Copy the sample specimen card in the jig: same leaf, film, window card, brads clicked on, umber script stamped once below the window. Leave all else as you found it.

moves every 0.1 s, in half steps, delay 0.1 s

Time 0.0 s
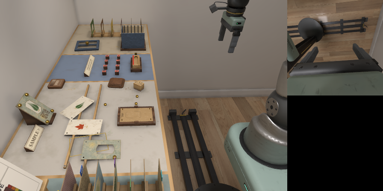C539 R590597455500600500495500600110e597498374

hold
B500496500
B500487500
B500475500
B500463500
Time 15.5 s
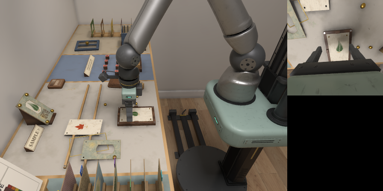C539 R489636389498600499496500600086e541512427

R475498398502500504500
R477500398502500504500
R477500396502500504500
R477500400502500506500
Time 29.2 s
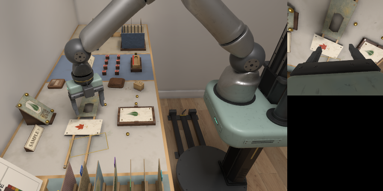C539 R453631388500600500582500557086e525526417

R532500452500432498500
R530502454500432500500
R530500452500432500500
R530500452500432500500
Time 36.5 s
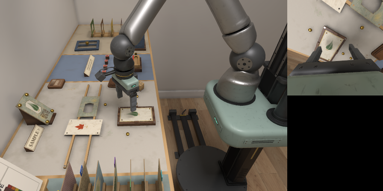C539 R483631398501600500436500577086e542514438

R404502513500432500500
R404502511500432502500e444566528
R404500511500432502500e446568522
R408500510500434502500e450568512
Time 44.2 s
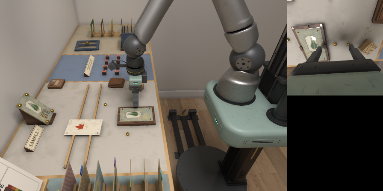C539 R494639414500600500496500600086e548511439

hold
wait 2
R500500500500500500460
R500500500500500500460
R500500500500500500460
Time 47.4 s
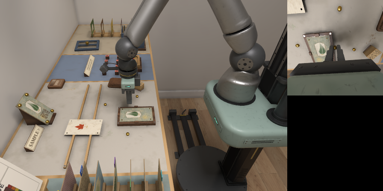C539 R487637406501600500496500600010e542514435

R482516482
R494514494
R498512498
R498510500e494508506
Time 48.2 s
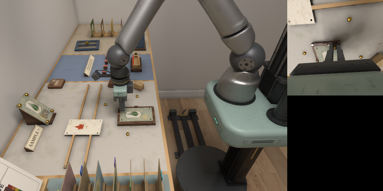C539 R481641401500600500496500600010e536518434

R500502500500500500512
hold
hold
hold
R500494500
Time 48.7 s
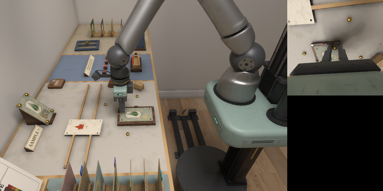C539 R481642401500600500496500600022e536518434

R500484500
R500482492
R502490476
R502502474
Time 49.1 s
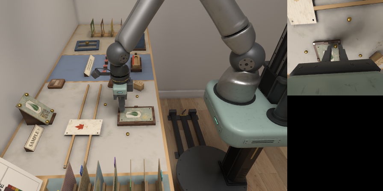C539 R481639400500600500496500600022e537517434

R500510488
R500510498
hold
hold
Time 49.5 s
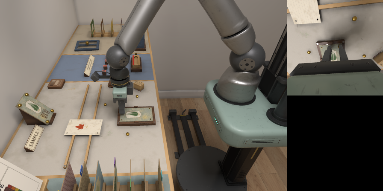C539 R481640398500600500496500600022e536518432

R500508500
R500514500
R500514500
hold
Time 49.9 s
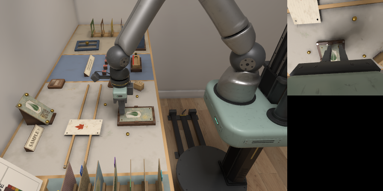C539 R481640398500600500496500600023e535518432

hold
R500516500
R500518500
hold
hold
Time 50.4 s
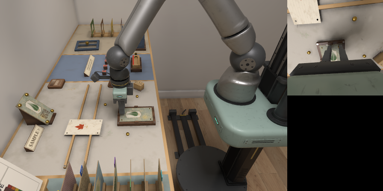C539 R481640397500600501496499600022e535518431

hold
R500490500
R492468506
R462466528
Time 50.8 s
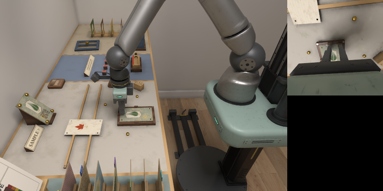C539 R481640398500600501496499600022e536518431

R434484550
R420500560e468538536
R424504556e466540532
R446512538e472534520
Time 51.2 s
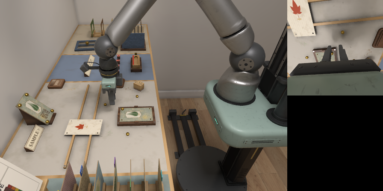C539 R469635407501600500496500600022e534521437

R472520520e480524510
R490516506e490512502
Re496502500
hold
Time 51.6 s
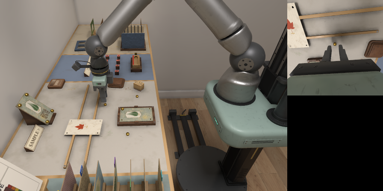C539 R461639412501600500496500600022e529527440

hold
R502518500
R502534500502498500500
R502534500
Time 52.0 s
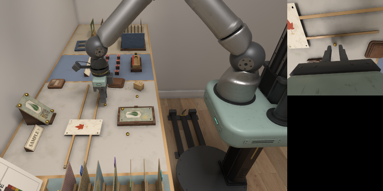C539 R462640412500600500496500600022e528527440

R502524500
R500512500
hold
hold
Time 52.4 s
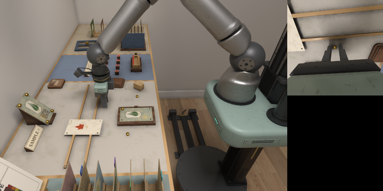C539 R462645412500600501495499600022e526529440

hold
R500500500500500500478
hold
hold
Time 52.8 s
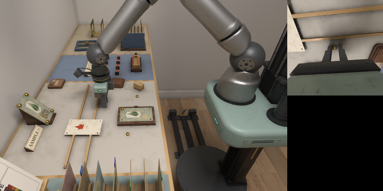C539 R462645412500600501495499600011e526530440

hold
R502488500
R504466498
R516458480
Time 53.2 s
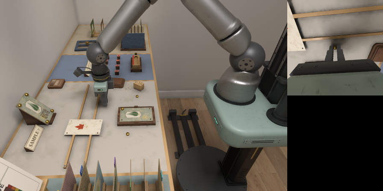C539 R462644412500600501495499600010e526529439

R534468454
R550482434
R558492426e520474468
R558498428
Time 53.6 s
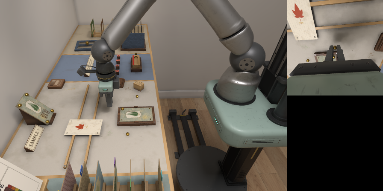C539 R470637401500600501495499600010e532522435

R556502430
R546504444
R528512466
R512516486
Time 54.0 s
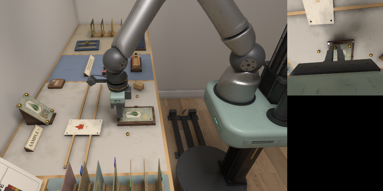C539 R481638388500600501495499600010e535518427

R504514494
R500510498
R498510500
hold
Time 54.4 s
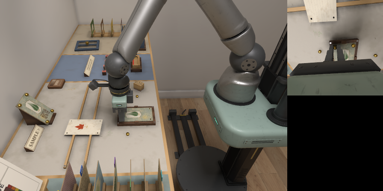C539 R482641387500600501495499600010e533519426

R500502500
hold
hold
R500504500500500500512
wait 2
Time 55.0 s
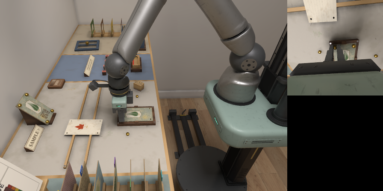C539 R482641387500600501495499600019e533519426

hold
R500492500
R500484500
R500482510
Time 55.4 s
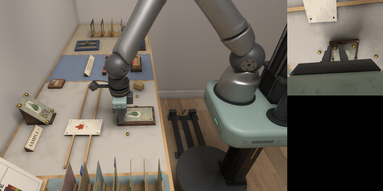C539 R482641386500600501495499600022e533519426

R500492524
R500502526
R500514512
R500518502
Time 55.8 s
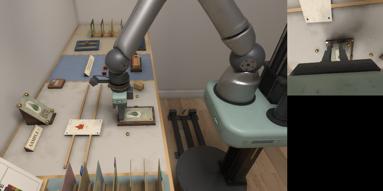C539 R482639390500600501495499600022e535518428

R500518500
R500520500
hold
hold
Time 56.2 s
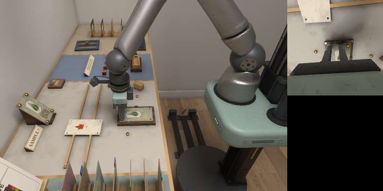C539 R482640391500600500495500600022e534518428

R500518500
hold
R500506500
R500484500
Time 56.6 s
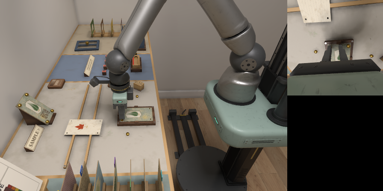C539 R482640391500600500495500600022e534518428

R506470482e514486498
R518472450
R526486428
R528496420
